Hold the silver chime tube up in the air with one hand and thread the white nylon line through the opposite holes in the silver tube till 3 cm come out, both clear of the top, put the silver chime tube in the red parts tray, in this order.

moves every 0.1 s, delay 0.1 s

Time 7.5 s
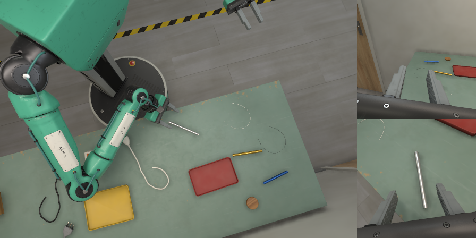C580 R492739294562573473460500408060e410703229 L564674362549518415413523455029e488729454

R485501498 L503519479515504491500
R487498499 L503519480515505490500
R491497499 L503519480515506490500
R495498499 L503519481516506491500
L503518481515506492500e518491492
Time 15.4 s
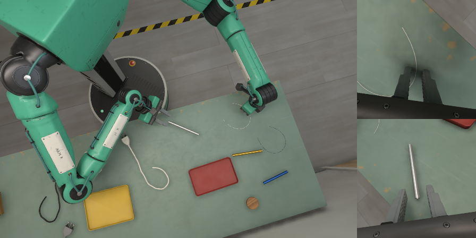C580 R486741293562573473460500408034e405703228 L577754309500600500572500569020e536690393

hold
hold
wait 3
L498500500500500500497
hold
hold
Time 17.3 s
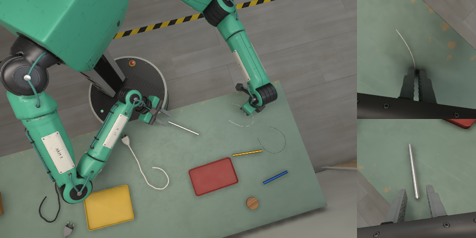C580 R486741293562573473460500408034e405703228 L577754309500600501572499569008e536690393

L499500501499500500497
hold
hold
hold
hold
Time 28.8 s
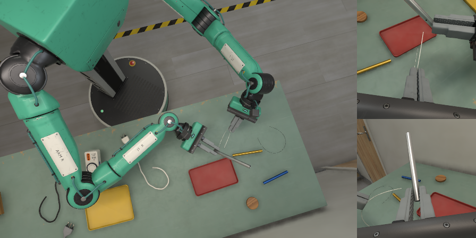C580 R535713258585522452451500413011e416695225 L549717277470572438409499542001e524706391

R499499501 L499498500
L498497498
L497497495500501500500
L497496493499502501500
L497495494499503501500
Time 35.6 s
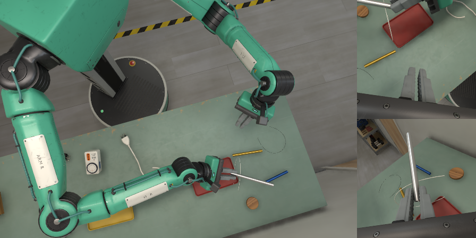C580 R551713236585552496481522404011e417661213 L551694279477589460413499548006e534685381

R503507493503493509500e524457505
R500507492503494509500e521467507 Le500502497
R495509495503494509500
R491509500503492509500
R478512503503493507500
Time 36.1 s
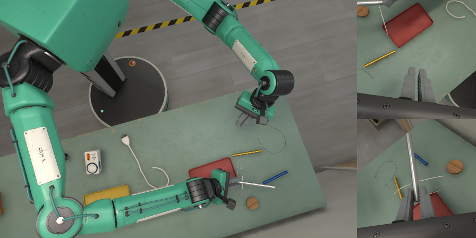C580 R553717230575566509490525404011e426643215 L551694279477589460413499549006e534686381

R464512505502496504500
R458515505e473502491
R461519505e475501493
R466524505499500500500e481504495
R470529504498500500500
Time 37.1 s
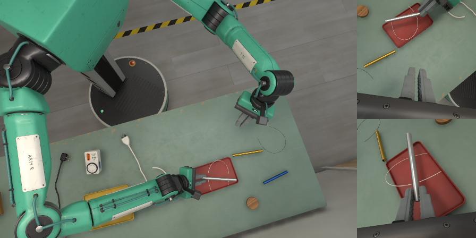C580 R524741232568573507495515401011e407654209 L551694279477589461413499549006e534685381

R497518501491501500500
R498513501494501500500
R499506501496500500500
hold
hold
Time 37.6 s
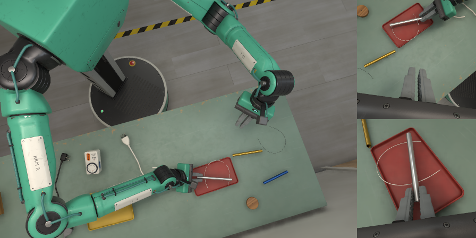C580 R522750232568573496494500400011e406664211 L551694279477589461413499549006e534685381

hold
hold
R500499502
R500499503 L500499502
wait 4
R500501501
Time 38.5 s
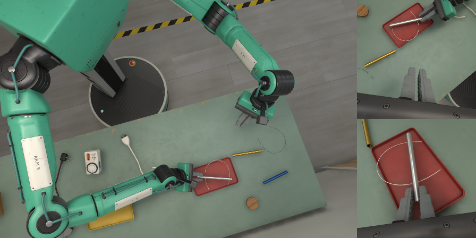C580 R522750232568573496494500400011e406664211 L551694279477589461413499549006e534685381

R500503501
R499504501
R499503501
R499503502
R500503502 L499499502
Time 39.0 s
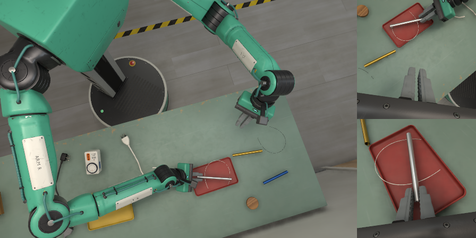C580 R522752232568573496494500400011e406665211 L551694279477589461413499549006e534685381

R500503501
R499503501
R499499501
hold
hold
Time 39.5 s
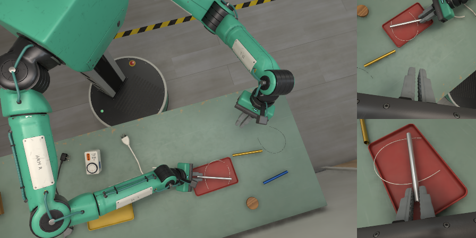C580 R522753232568573496494500400011e407666211 L551694280477589461413499549006e534685381

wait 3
R499498502
hold
hold
R500498501
hold
hold
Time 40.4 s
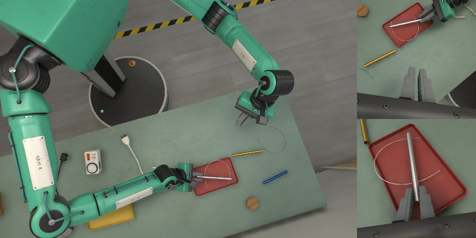C580 R522753232568573496494500400011e407666211 L551694280477589461413499549006e534686381

R500498501500500500521 L499499502500500500526
hold
R499499502
R499499502 L500499501
R499497501
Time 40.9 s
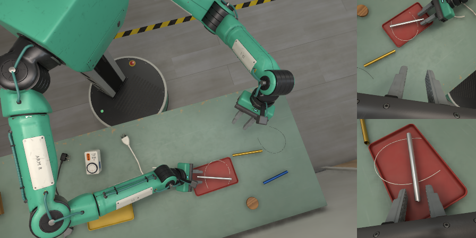C580 R522753233568573496494500400032e407665211 L551694280477589461413499549032e534686381

R499491501
R498483502
R494473502
R490465502
R485462502
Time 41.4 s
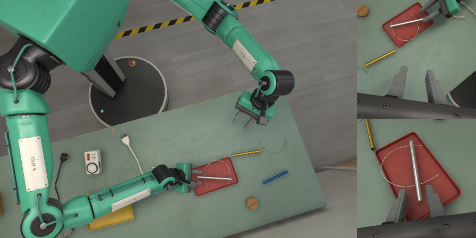C580 R520744232568573496494500400032e404661210 L551694279477589461413499549032e534685381

R482463503
R482469503
R485475502
R488482502
R492487502
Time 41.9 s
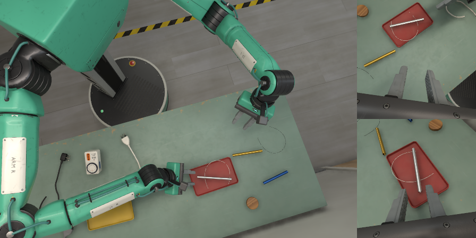C580 R512727233568573496494500400032e393651208 L551694280477589461413499549032e534685381

R496493502
hold
hold
R499499501
hold
hold
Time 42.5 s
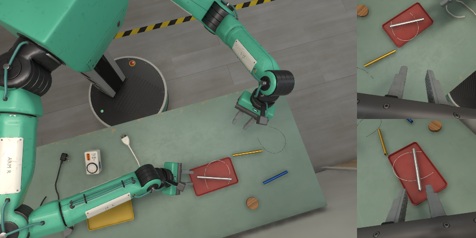C580 R510725233568573496494500400032e390650208 L551694279477589461413499549032e534685381

hold
hold
hold
hold
hold
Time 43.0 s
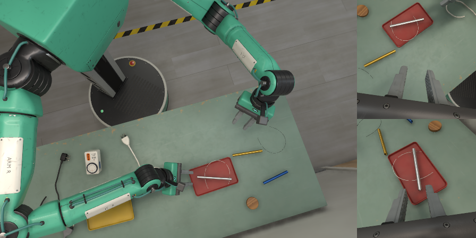C580 R510725233568573496494500400032e390650208 L551694279477589461413499549032e534685381

hold
hold
hold
hold
hold
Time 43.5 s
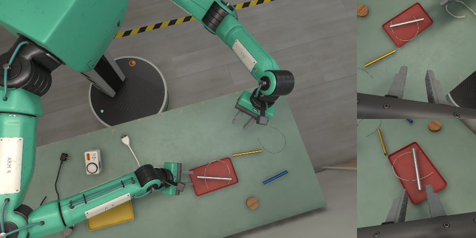C580 R510725233568573496494500400032e390650208 L551694279477589461413499549032e534685381

done
